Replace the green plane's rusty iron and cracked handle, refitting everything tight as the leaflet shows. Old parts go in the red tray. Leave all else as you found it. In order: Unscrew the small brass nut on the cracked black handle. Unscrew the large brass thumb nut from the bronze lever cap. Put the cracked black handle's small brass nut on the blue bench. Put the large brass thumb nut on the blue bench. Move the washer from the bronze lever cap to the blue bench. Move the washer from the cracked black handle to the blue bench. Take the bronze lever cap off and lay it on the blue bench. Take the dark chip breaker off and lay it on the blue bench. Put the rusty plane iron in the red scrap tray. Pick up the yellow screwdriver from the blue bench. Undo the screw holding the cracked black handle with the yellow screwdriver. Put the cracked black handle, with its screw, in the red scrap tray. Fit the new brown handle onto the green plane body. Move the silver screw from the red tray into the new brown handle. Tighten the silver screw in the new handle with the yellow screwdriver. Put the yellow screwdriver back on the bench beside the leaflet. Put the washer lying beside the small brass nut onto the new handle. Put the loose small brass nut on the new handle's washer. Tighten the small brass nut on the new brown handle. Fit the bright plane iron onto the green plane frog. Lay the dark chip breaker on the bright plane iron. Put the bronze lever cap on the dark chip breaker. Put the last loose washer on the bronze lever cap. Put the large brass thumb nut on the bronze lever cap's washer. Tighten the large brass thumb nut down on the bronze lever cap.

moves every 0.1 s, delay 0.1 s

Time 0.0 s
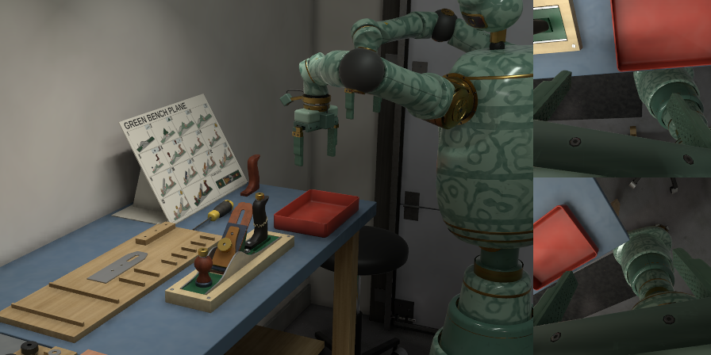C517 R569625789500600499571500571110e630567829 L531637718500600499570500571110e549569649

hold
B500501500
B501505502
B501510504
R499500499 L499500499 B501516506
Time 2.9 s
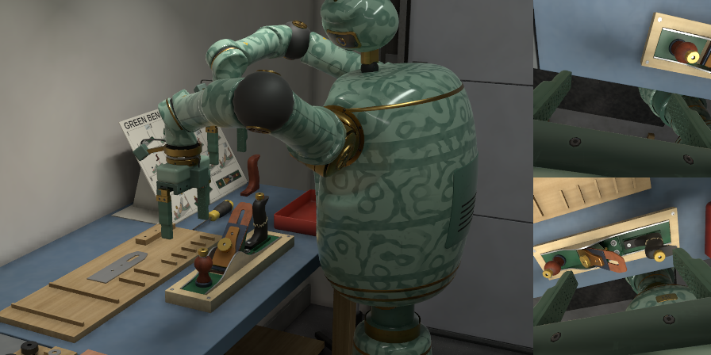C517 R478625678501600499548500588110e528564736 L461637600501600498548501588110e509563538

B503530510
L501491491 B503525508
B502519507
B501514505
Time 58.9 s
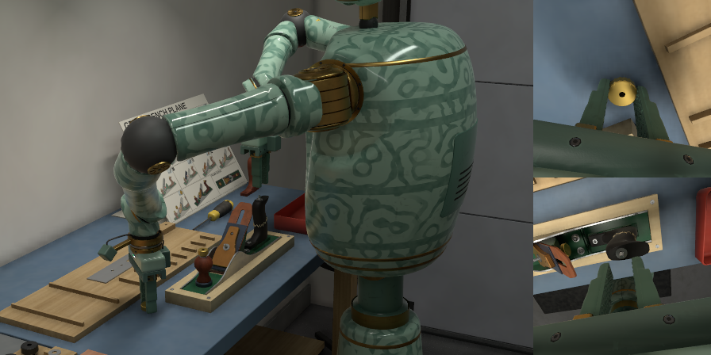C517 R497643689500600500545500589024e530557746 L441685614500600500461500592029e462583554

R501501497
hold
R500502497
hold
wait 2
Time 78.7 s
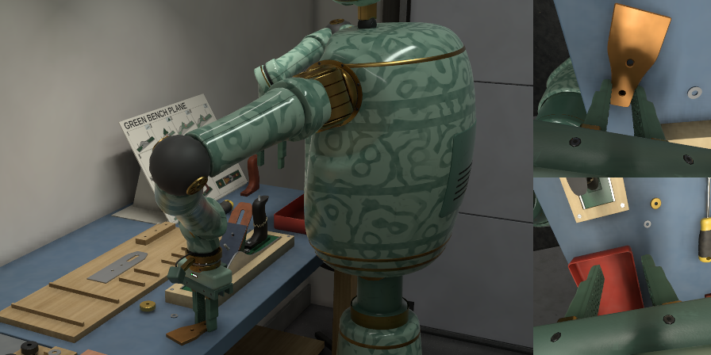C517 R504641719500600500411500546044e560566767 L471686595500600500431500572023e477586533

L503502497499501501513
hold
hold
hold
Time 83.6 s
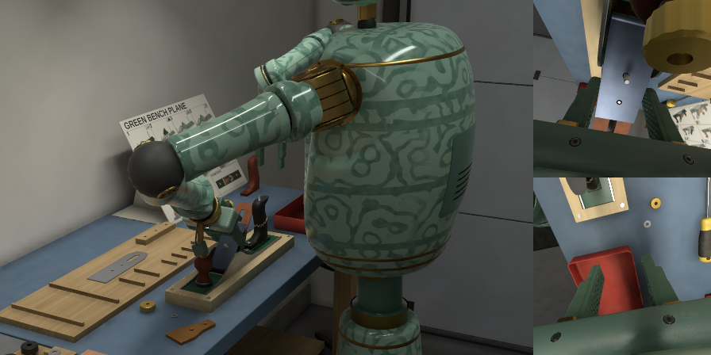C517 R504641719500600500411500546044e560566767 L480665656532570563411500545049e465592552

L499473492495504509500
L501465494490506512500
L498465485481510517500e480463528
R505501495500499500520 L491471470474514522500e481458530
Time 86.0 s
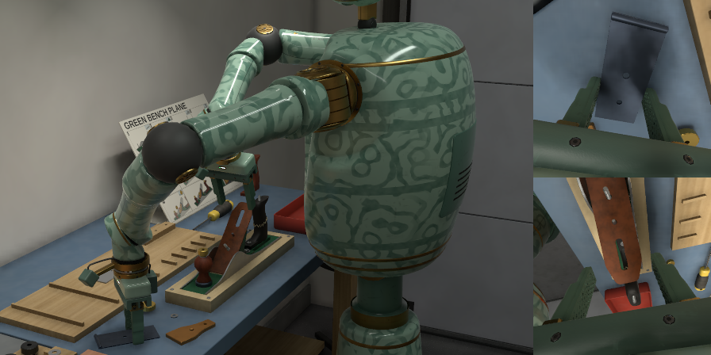C517 R485647665515594531411499545064e510562704 L438686586500600500463500593049e474581535

R502505499 L503503496
R503511501 L503504496
R504518503
R504521504
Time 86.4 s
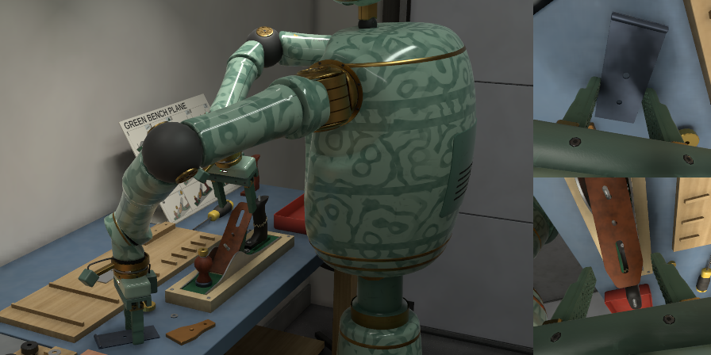C517 R485650666515594531411499545064e510564705 L438686586500600499463501593049e474581535

R504519504
R503514502
R503507499
hold
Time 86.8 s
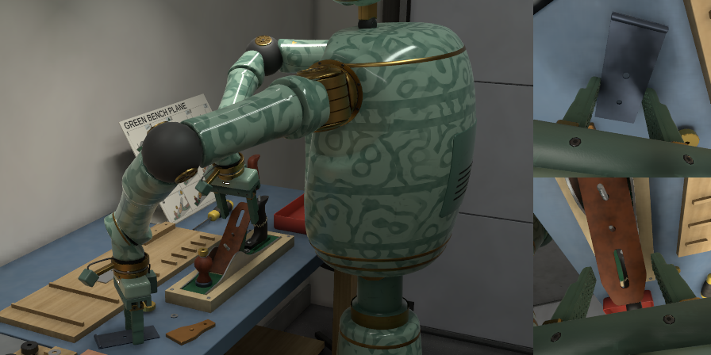C517 R486657668515594531411499545064e510569707 L438686586500600499463501593049e474581536

R501500497
R501500497500500500460
R501500497500500500460
R501500497500500500460
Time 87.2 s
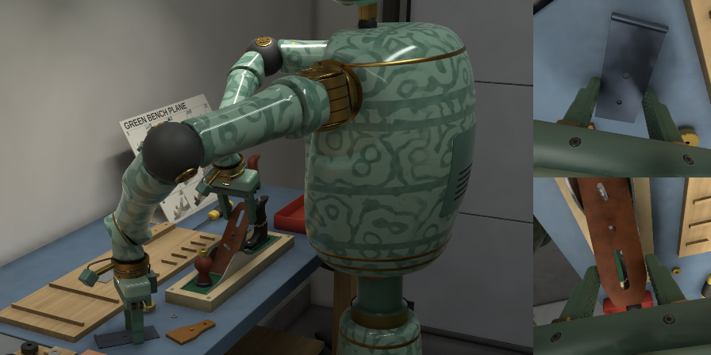C517 R486657668515594531411499545051e510569707 L438686586500600499463501593049e474581536

R501500497500500500490
R501500497500500500490
R501500497500500500490
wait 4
L503502496
L503501496
hold
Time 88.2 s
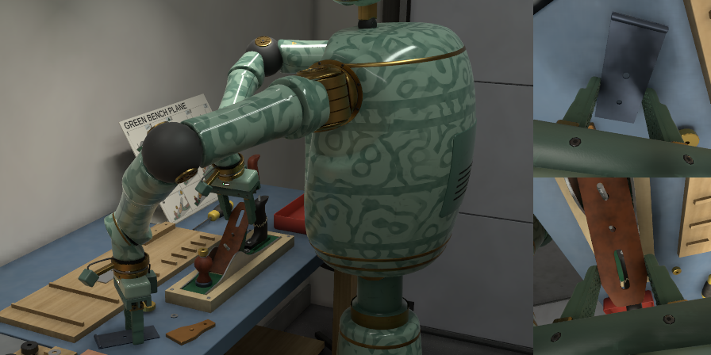C517 R486657668516594531411500546051e510569707 L438686586500600500463500593049e474581535

R501500497500500501500 L503502496499500500511
hold
hold
hold
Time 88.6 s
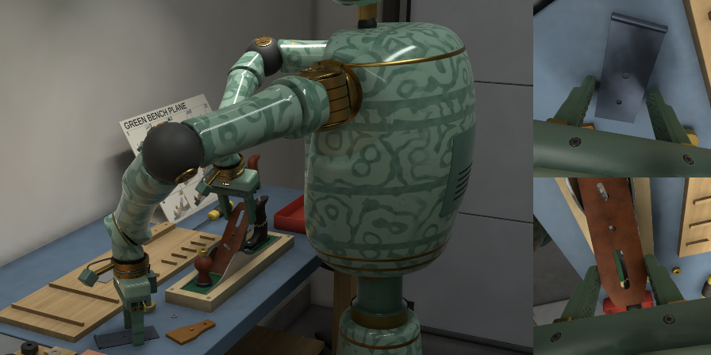C517 R486657668515594531411500545051e510569707 L437686586500600499463500593060e474581535

L504500497
L504492497
L504483497500501500500
L505472499501502500500
L509465504502503499486
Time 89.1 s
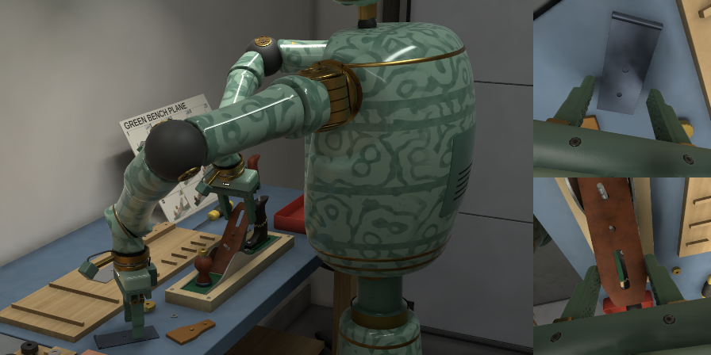C517 R486657668515594531411500545051e510569707 L438681587500600500464500593060e475580534

L518461517506507497500
L528460530511512495500
L534460539514515494500
L537459542516516494500
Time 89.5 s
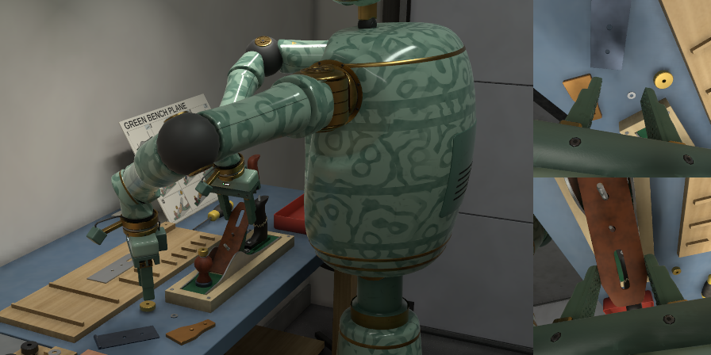C517 R486657668515594531411500545051e510569707 L445664596504599512475490596046e481576528

L538458543516517495500e477491520
L539458543517517496500
L537460541517515497500
L536463537516514497500
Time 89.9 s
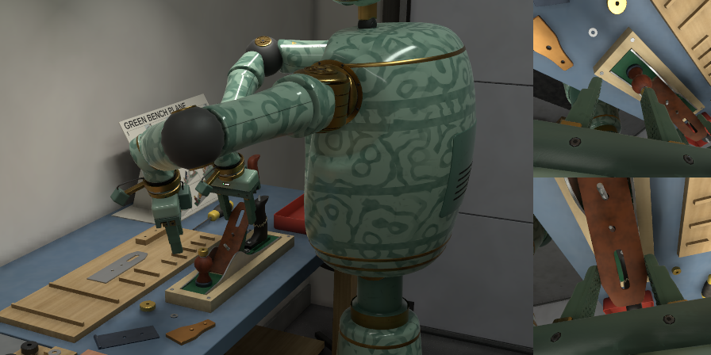C517 R486657668515594531411500545051e510569707 L458646614514594532495468595046e483573526

L529472528512511498500
L521481518508508499500
L513491509505504499500
L507497502502502499500
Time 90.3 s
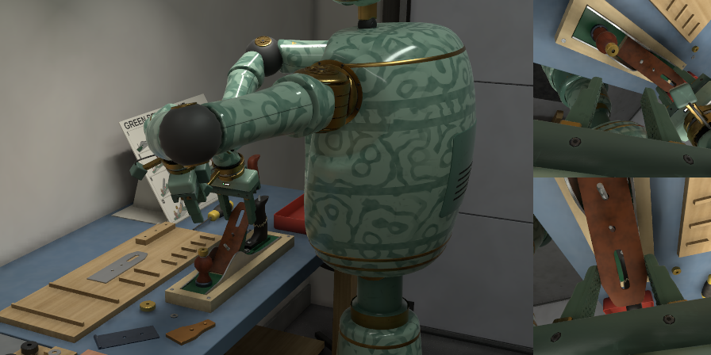C517 R486657668515594531411500545051e510569707 L467636625521588543506455589046e482572527

hold
hold
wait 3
L503503497
hold
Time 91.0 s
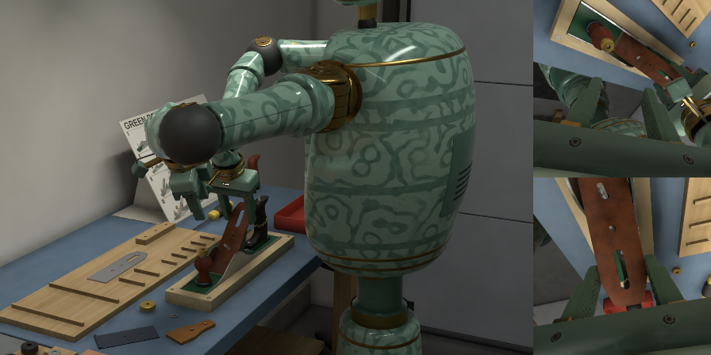C517 R486657668515594531411500545051e510569707 L468635625522587544507453588046e482572527

hold
hold
R499495492
R496489487
R495484484499500501500
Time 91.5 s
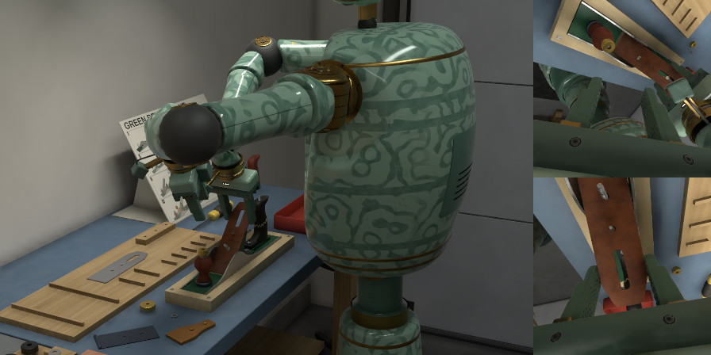C517 R486657668516594531411500546051e510569706 L468636625522587544507453588046e482572527

R495482485496500502500
R500478495488500506500 L503501498
R506473507479500511500
R513472521475500513500
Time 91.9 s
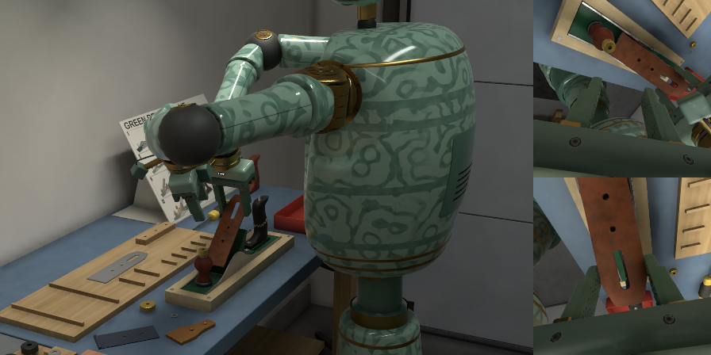C517 R484650664513596524411500546051e510564708 L468636625522587544507453588046e482572527

R519476531476500512500
R525486539482500509500
R529496545488500506500
R531501549490500505500
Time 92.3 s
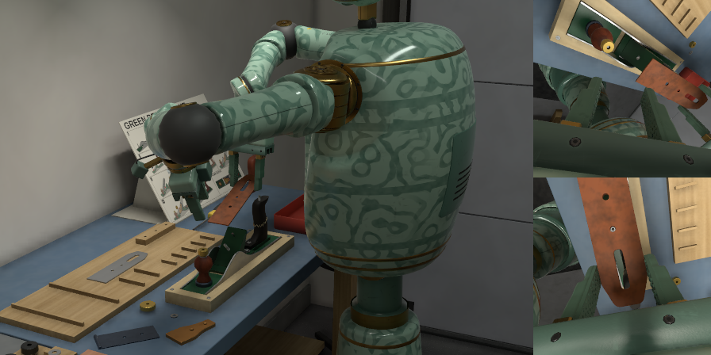C517 R491640676495600492411500546051e526564742 L468635625522587544507453588046e482572527

R532503550491500504500
R534504551491499504500
R534504550492499504500
R534505549492500504500
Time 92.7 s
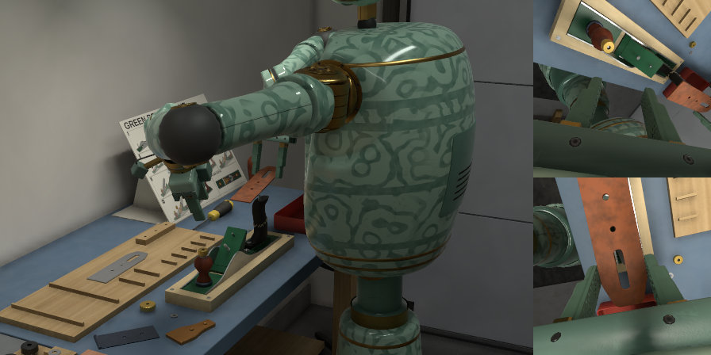C517 R503640697488597477411500545051e556572766 L468636625522587544507453588046e482572527

R535508549493500503500
R536514549495500502500
R536519549497501502500
R537523547
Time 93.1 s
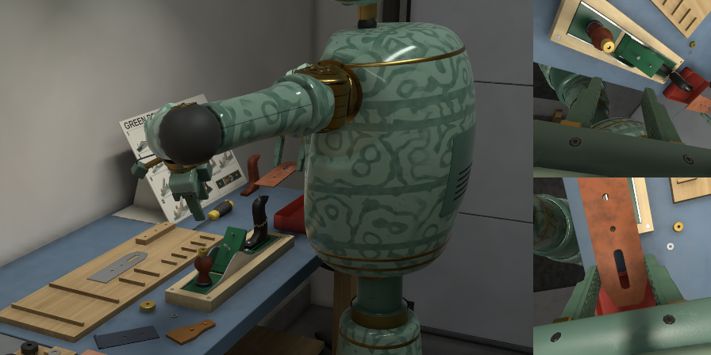C517 R516643718483593467411500545051e593576772 L468635625522587544507453588046e482572527

R538525546
R538526546
R539527546
R537525543501500500500
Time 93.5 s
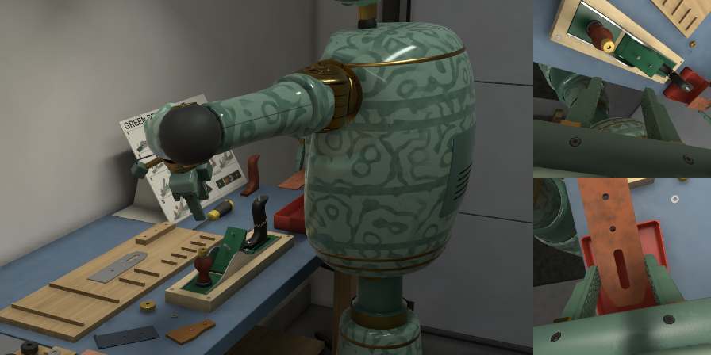C517 R531652737482592465411500546051e617575767 L468636625522587544507453588046e482572527

R534523538
R526518528
R518512518
R511507509
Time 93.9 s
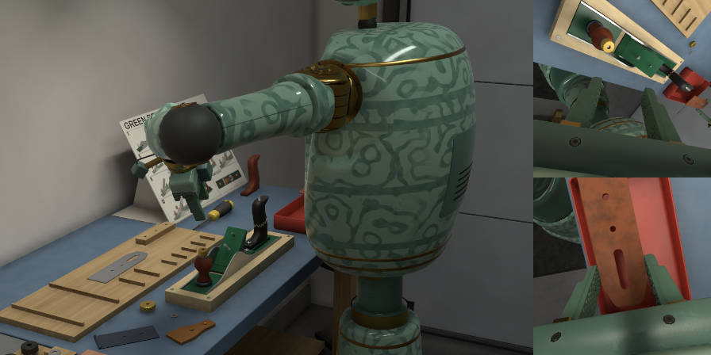C517 R544661752482592466411500546051e626572762 L468635625522587544507453588046e482572527

hold
hold
hold
hold
hold
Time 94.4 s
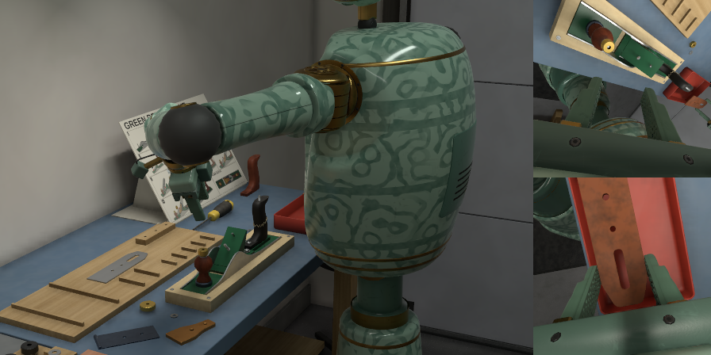C517 R546662754482592466411500546051e626572762 L468636625522587544507453588046e482572527

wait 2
R506509501
R507517502
R507529502500501500500
R506536501
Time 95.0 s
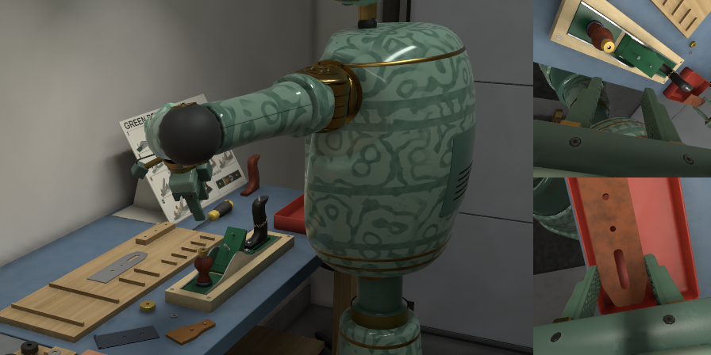C517 R546666755482592466411500546051e625573763 L468636625522587544507453588046e482572527

R505539500
R504535500
R504527500
R504518500
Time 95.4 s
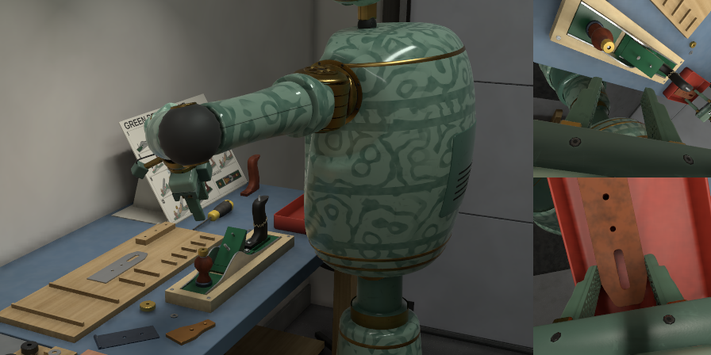C517 R547681755482592466411500546051e618577766 L468636625522587544507453588046e482572527

R503512499
R503510499
R504507499
hold
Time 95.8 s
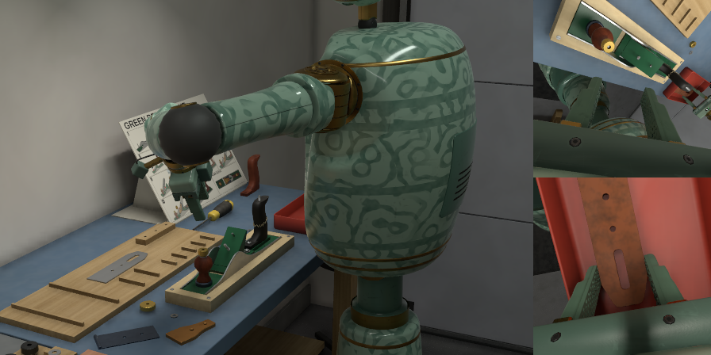C517 R547684755483592466411500546051e615579767 L468635625522587544507453588046e482572527

hold
R504504499
R504501499
hold
R503501499500500500510
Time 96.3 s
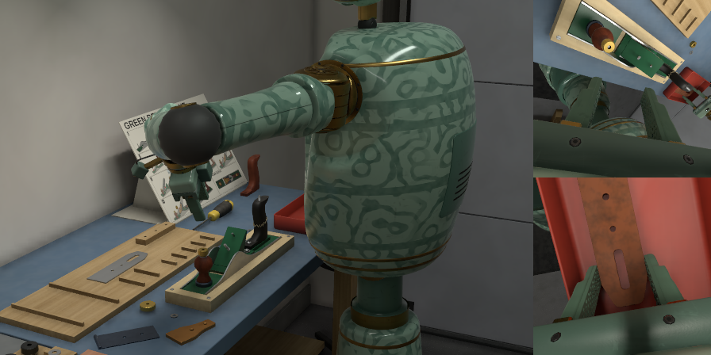C517 R547684755482592466411500546051e615579767 L468636625522587544507453588046e482572527

R503502499500500500507
hold
R504502499
R504500499
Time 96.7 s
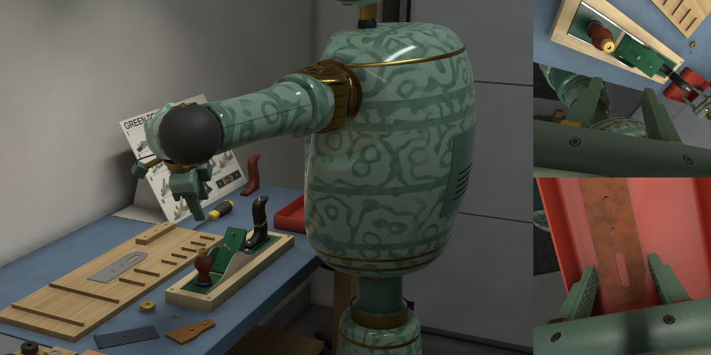C517 R547684755482592466411499546058e615579767 L468636625522587544507453588046e482572527

R504494499
R503486499
R503475500
R503467499500501499500
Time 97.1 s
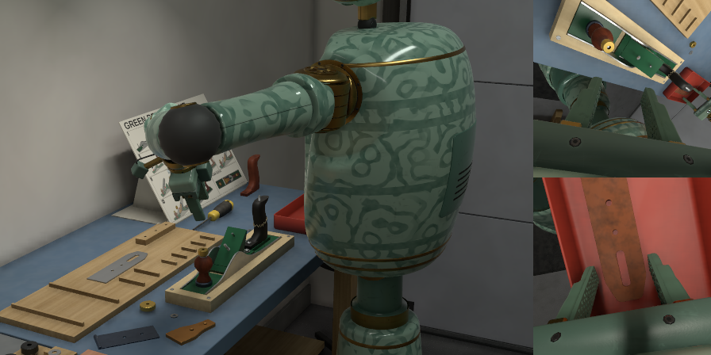C517 R547681755482592466411499546058e617578766 L468636625522587544507453588046e482572527

R500465499500506497500
R494467498499513494477
R482469496498527489500
R470471495497540484500
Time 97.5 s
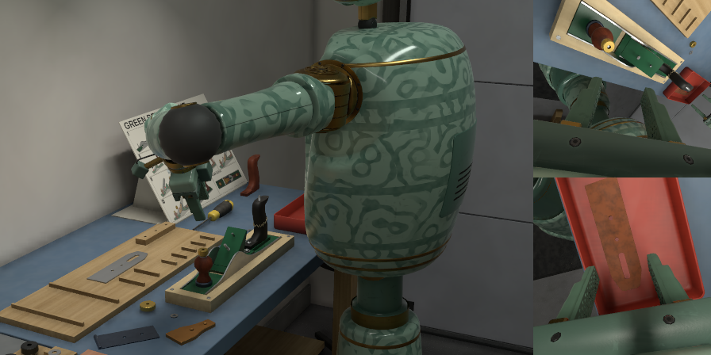C517 R545666754482593467416503554043e624573763 L468635625522587544507453588046e482572527

R463477494497546482500e439516523
R460482493497549483500e429513523
R458489493498550484500e420512520
R457495490498550484500e413509516
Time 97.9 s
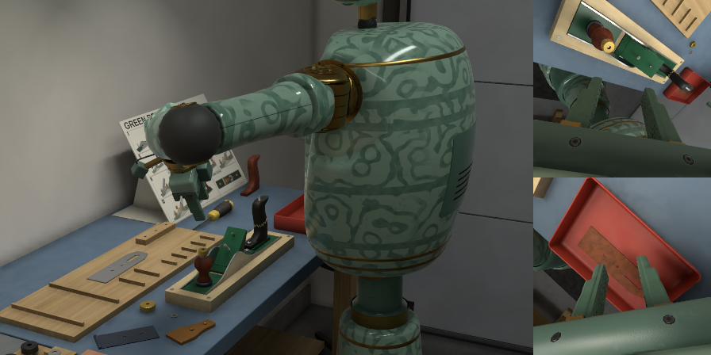C517 R529655752486596474465520592035e614575768 L468636625522587544507453588046e482572527

R455499486498550485500e408507511
R454499486500549487500e407503504
R455500485500549488500
R456500482501548489500
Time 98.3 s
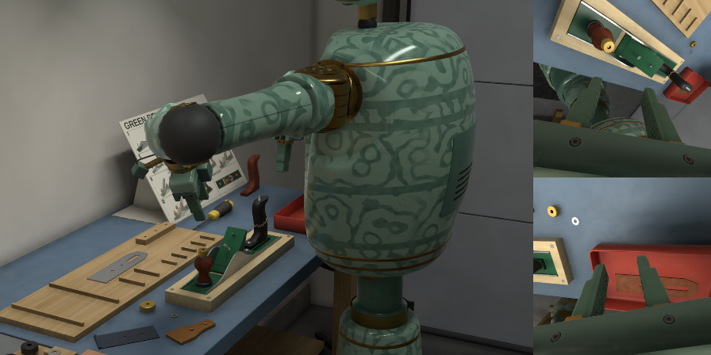C517 R509654749491598482538520590035e591576772 L468636625522587544507454588046e482572527

R458502480501548489500
R460505478501548490500
R463512477502548492500
R468520475502546493500
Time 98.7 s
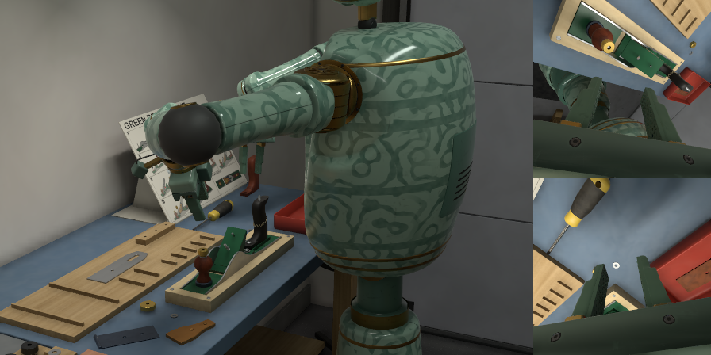C517 R489655746496599490591508541035e566573770 L468636625522587544507453588046e482572527

R474525474502542493500
R480527472502537494500
R489523472502527496500
R499516472500515497500
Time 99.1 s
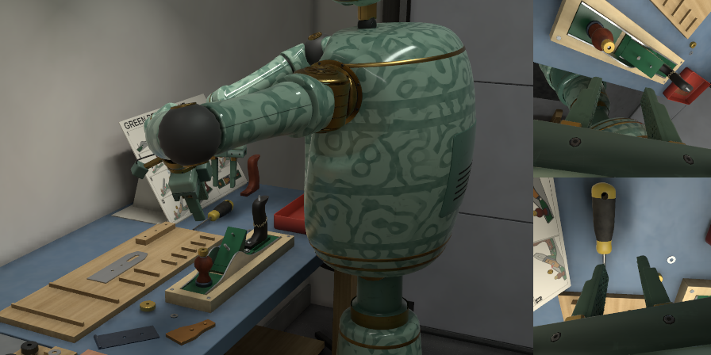C517 R473664744500600497597499475035e545574760 L468636625522587544507454588046e482572527

R508509473499504498500
hold
hold
hold
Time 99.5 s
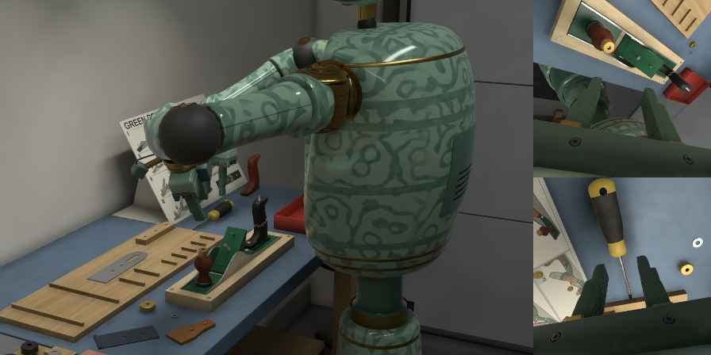C517 R468667744501600500589499454035e539576756 L468636625522587544507453588046e482572527

hold
hold
hold
R517501469
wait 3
R516508469
R515516469
